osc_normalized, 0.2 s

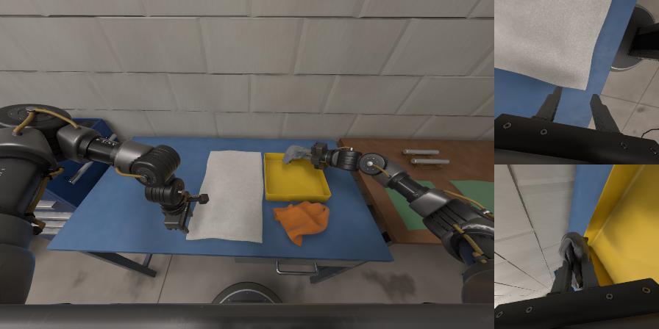R 685 -252 977, 64 62 -45, -31 -33 -89, 16. L 370 213 941, 0 0 -100, -100 2 0, 50. Base. Head 0 48. Camera 129 0 1516, 67 0 -74, 0 -100 0

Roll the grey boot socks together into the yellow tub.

[0.002, -0.002, -0.143, -0.268, -0.172, 0.167, 0.82, 0.000, 0.000, 0.000, 0.000, 0.000, 0.000, 0.10, 0.000, 0.000, 0.000, 0.000, 0.000]
